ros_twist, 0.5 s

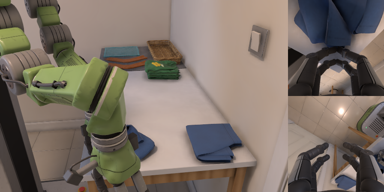R 376 -542 931, 7 5 -100, -57 82 0, 36, tips 19 -26 147, 18 26 147, -18 26 146, -18 -26 147. L 310 -253 802, 0 0 -100, 55 -84 0, 0, tips 19 8 144, 18 -6 142, -18 -5 142, -18 5 142. Base. Camera 383 -890 1336, 10 89 -45, 99 -12 -1

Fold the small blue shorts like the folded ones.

right_twist: {linear: {x: 0.000, y: 0.000, z: 0.000}, angular: {x: 0.00, y: 0.00, z: 0.00}}
right_gripper: {position: 0.036}
right_thumb: {thumb_x: 0.000, thumb_y: 0.000, thumb_z: 0.000}
right_index: {index_x: 0.000, index_y: 0.000, index_z: 0.000}
right_middle: {middle_x: 0.000, middle_y: 0.000, middle_z: 0.000}
right_ring: {ring_x: 0.000, ring_y: 0.000, ring_z: 0.000}
left_twist: {linear: {x: -0.030, y: 0.028, z: 0.032}, angular: {x: 0.00, y: 0.00, z: 0.00}}
left_gripper: {position: 0.000}
left_thumb: {thumb_x: 0.000, thumb_y: 0.000, thumb_z: 0.000}
left_index: {index_x: 0.000, index_y: 0.000, index_z: 0.000}
left_middle: {middle_x: 0.000, middle_y: 0.000, middle_z: 0.000}
left_ring: {ring_x: 0.000, ring_y: 0.000, ring_z: 0.000}
cmd_vel: {linear: {x: 0.000, y: 0.000}, angular: {z: 0.000}}
